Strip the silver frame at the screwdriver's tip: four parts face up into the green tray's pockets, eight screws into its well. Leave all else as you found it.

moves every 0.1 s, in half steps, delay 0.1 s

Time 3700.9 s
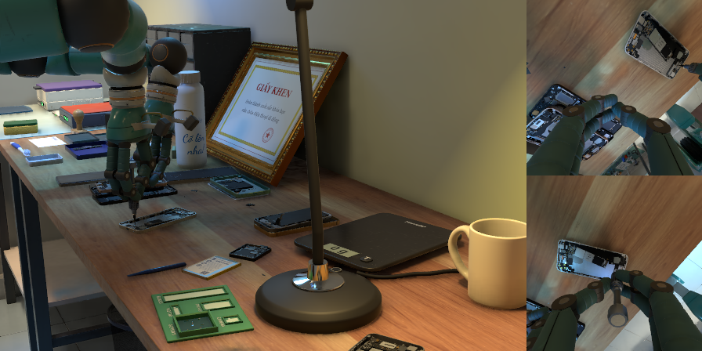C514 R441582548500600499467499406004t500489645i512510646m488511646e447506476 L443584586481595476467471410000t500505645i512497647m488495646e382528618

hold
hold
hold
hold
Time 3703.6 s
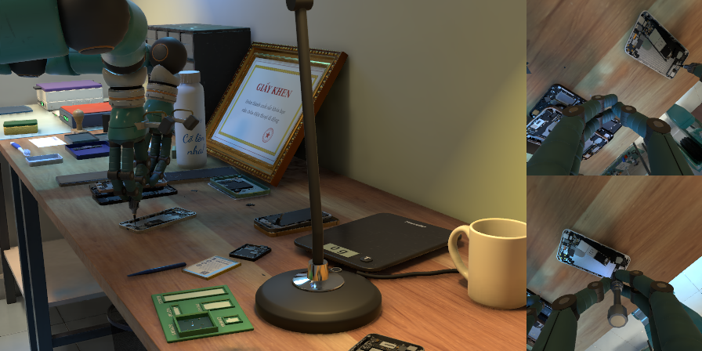C514 R441582548500600500471500404004t500489645i512510646m488511646e447506476 L443584586481595476467471410000t500505645i512497647m488495646e382528618

hold
hold
hold
R500500498
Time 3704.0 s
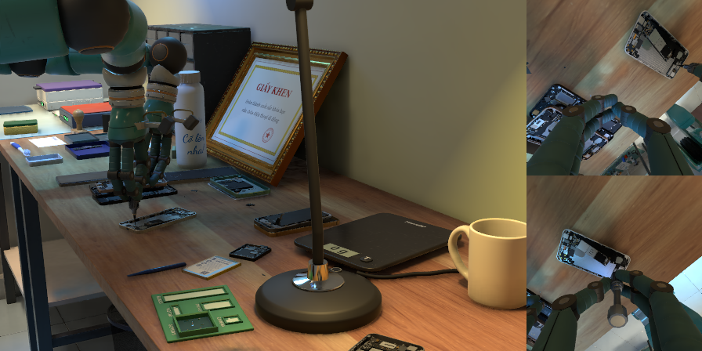C514 R441582548500600500471500404004t500489645i512510646m488511646e447506476 L443584585481595476467471410000t500505645i512497647m488495646e382528618

R500496498
R500496500
hold
hold
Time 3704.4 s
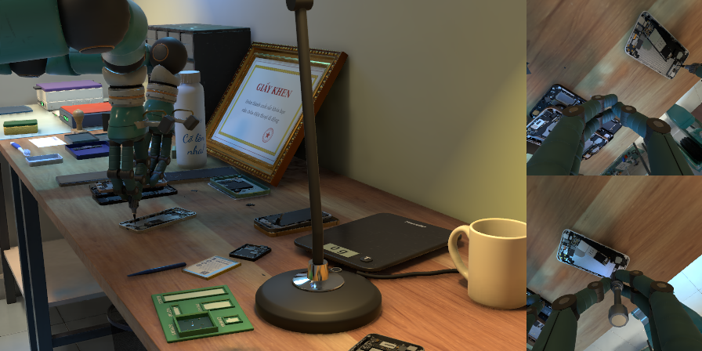C514 R441582548500600499471499404004t500489645i512510646m488511646e447506476 L443584586481595476467471410000t500505645i512497647m488495646e382528618

R500502500
R500504500
R500504500
R500504500
hold
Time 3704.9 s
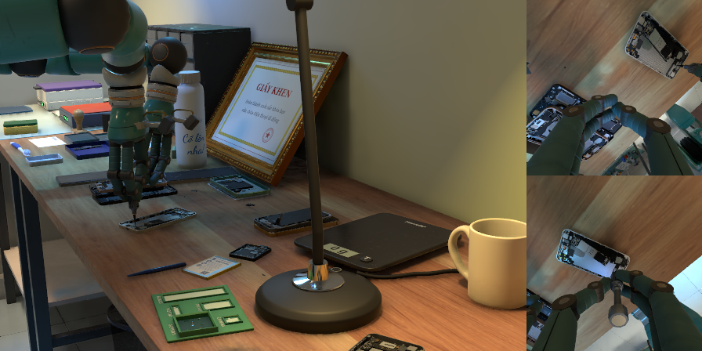C514 R441582548500600499471499404004t500489645i512510646m488511646e447506476 L443584586481595476467471410000t500505645i512497647m488495646e382528618

R500504500
hold
hold
hold
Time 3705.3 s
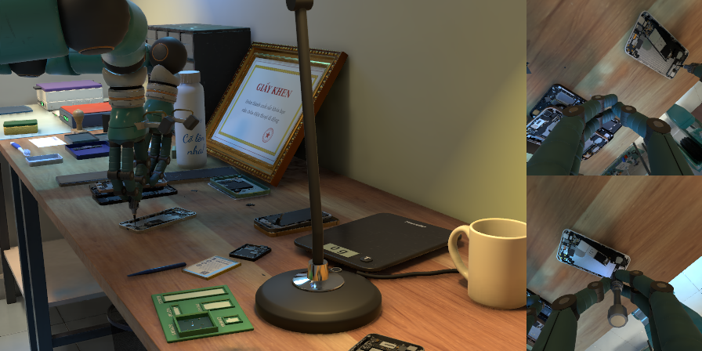C514 R441582548500600500471500404004t500489645i512510646m488511646e447506476 L443584586481595476467471410000t500505645i512497647m488495646e382528618

hold
hold
hold
hold
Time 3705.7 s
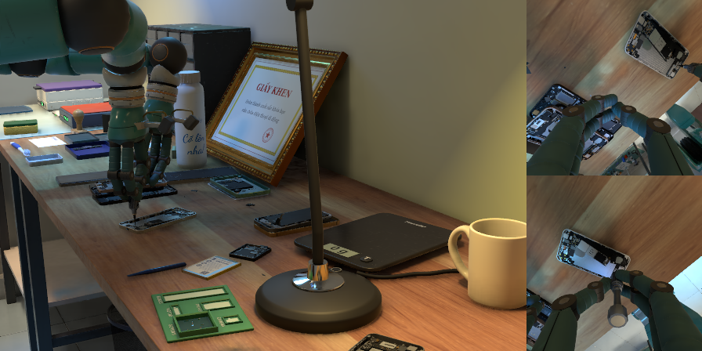C514 R441582548500600499471500404004t500489645i512510646m488511646e447506476 L443584586481595476467471410000t500505645i512497647m488495646e382528618

hold
R500500498
R498496498
R500496500
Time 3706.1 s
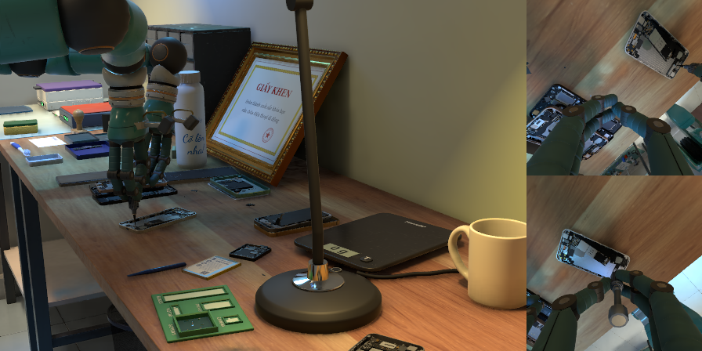C514 R441582548500600499471499404004t500489645i512510646m488511646e447506476 L443584586481595476467471410000t500505645i512497647m488495646e382528618

hold
R500500500
R498502500
R500504500
R500506500
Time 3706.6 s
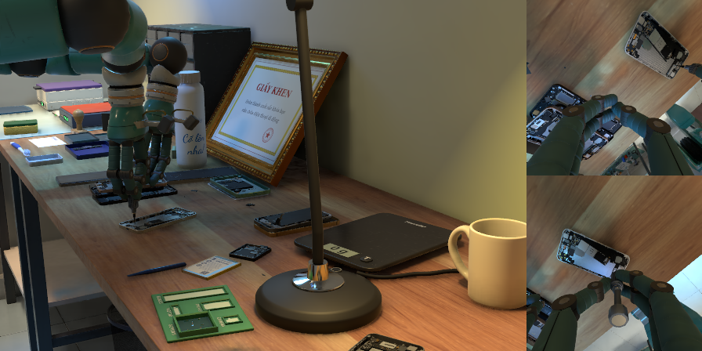C514 R441582548500600499471499404004t500489645i512510646m488511646e447506476 L443584586481595476467471410000t500505645i512497647m488495646e382528618

hold
R500504500
R500506500
Re500498500
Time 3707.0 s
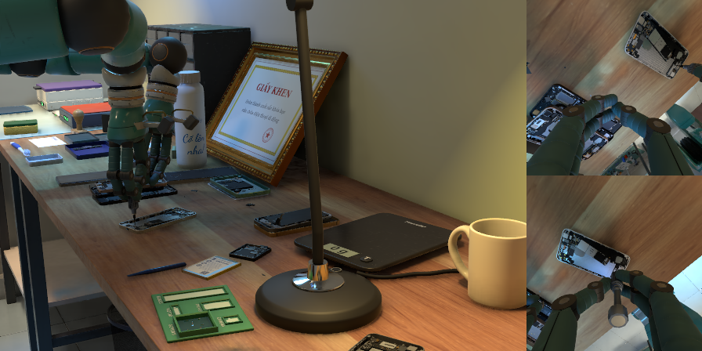C514 R441582548500600500471500404004t500489645i512510646m488511646e447506476 L443584586481595476467471410000t500505645i512497647m488495646e382528618

hold
hold
hold
hold
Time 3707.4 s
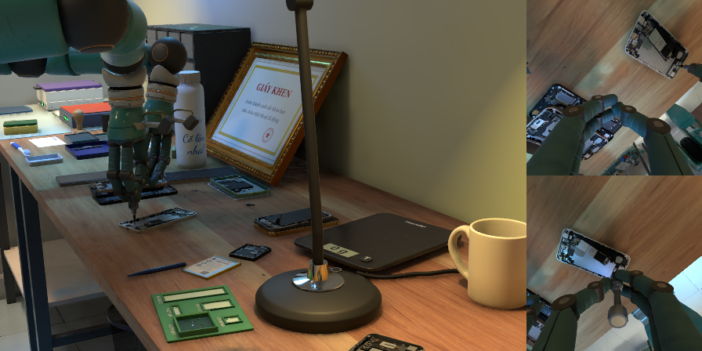C514 R441582548500600499471500404004t500489645i512510646m488511646e447506476 L443584586481595476467471410000t500505645i512497647m488495646e382528618

hold
hold
hold
hold
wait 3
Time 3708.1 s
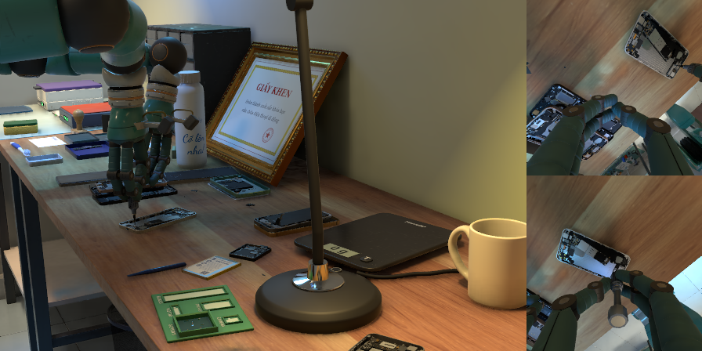C514 R441582548500600500471500404004t500489645i512510646m488511646e447506476 L443584586481595476467471410000t500505645i512497647m488495646e382528618

hold
R500502500
R500500500
R500500500
R500498500
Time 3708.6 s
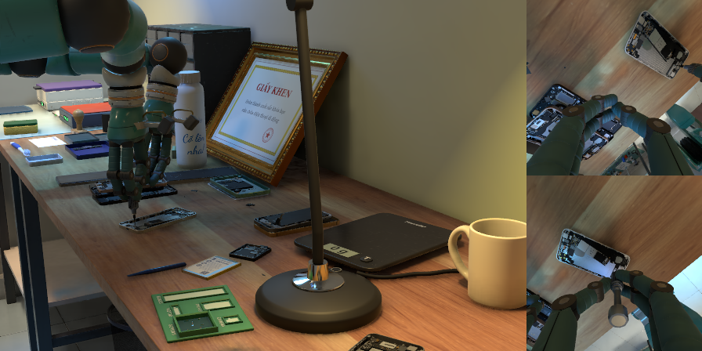C514 R441582548500600499471499404004t500489645i512510646m488511646e447506476 L443584586481595476467471410000t500505645i512497647m488495646e382528618

R500494500
R500492500
R500488500
R500486500500506500500
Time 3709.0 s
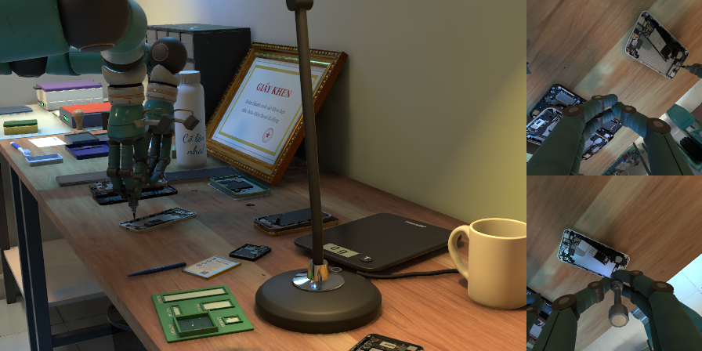C514 R441581548500600499471499404004t500489645i512510646m488511646e447505476 L443584586481595476467471410000t500505645i512497647m488495646e382528618

R500490500500540500500
R502498498500580500500e498488500
R504502497502598500500
R504500497502602500500
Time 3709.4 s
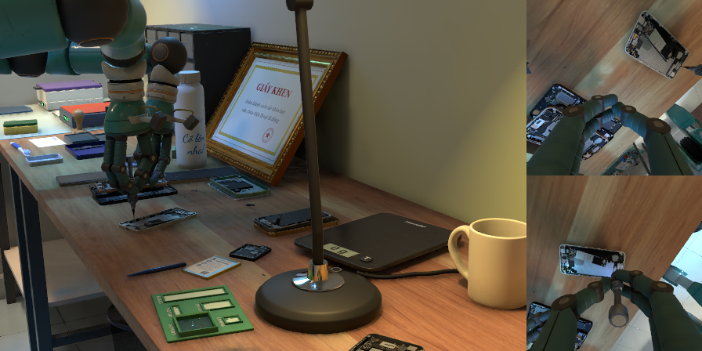C514 R442579548500600500430500429004t500489645i512510646m488511646e447503476 L443583586481595476467471410000t500505645i512497647m488495646e382528618

R501502496500602500500
R502498498500602500500e498490502
R500500498500602500500
R500500498500602500500
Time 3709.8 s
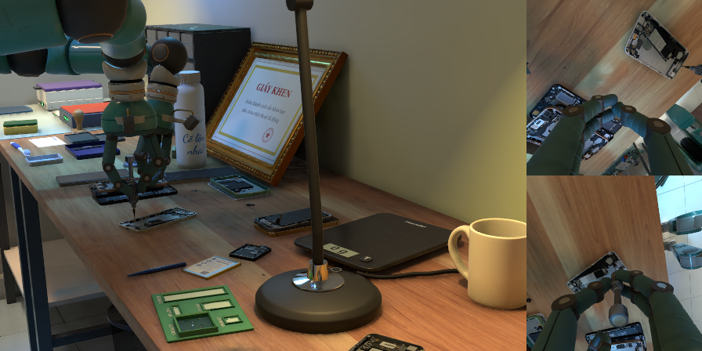C514 R442580547500600500400500496004t500489645i512510646m488511646e446502475 L443584586481595476467471410000t500505645i512497647m488495646e382528618

R499500496500602500500e500494498
R500498498502602500500
R498498498500602500500
R498498498500602500500e498492502
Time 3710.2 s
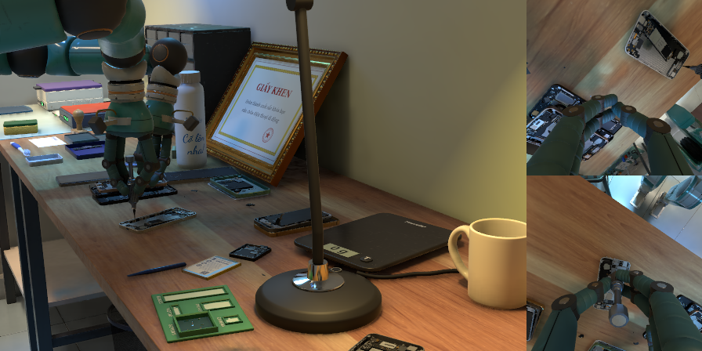C514 R441579547500600500424500565004t500489645i512510646m488511646e446501475 L443584586481595476467471410000t500505645i512497647m488495646e382528618

R496502499500602500500
R496500499502602500500e498486498
R496500499500602500500
R498498500500596500500
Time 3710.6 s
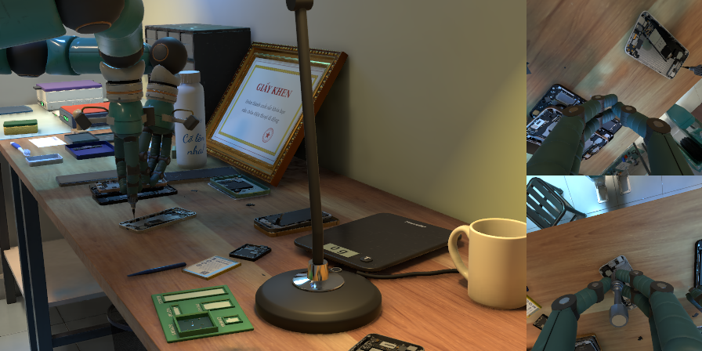C514 R441579546500600500489500599004t500489645i512510646m488511646e446499475 L443584586481595476467471410000t500505645i512497647m488495646e382528618

R498500500500562500500
R500500500
hold
hold
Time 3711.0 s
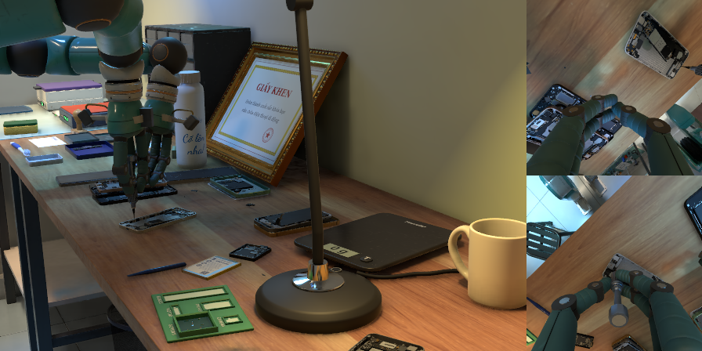C514 R441580546500600499516501599004t500489645i512510646m488511646e446499476 L443584586481595476467471410000t500505645i512497647m488495646e382528618

R498500500500544500500e498492502
R498500502500588500500
R496500503502604500500
R498500502502606500500e497488507
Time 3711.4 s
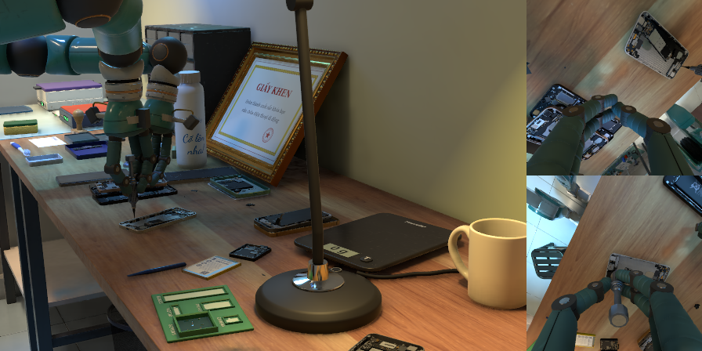C514 R440580547500600500562500579004t500489645i512510646m488511646e446498476 L443584586481595476467471410000t500505645i512497647m488495646e382528618

R498500502500608500500
R499498504500606500500
R501500504500606500500
R501500504502606500500e499490506
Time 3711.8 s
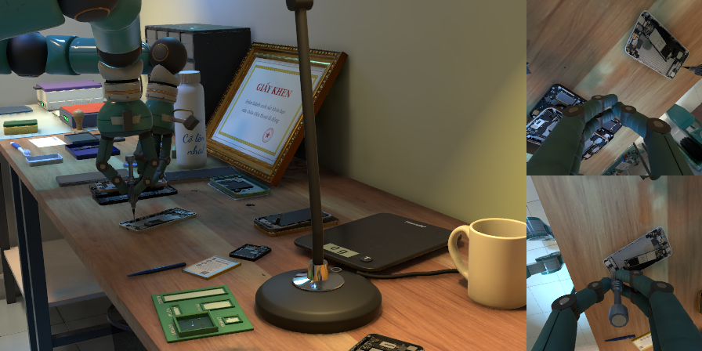C514 R440580547500600499599500512004t500489645i512510646m488511646e445496477 L443584586481595476467471410000t500505645i512497647m488495646e382528618

R500500502502606500500
R500500502500606500500e495486505
R503500504500608500500
R503500504500600500500
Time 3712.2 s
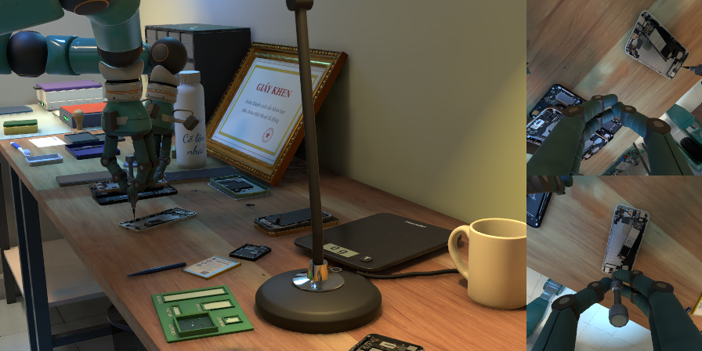C514 R440580548500600500584500446004t500489645i512510646m488511646e445494478 L443584585481595476467471410000t500505645i512497647m488495646e382528618

R502504500500564500500
R502510498
R502512500500504500500
R500510500
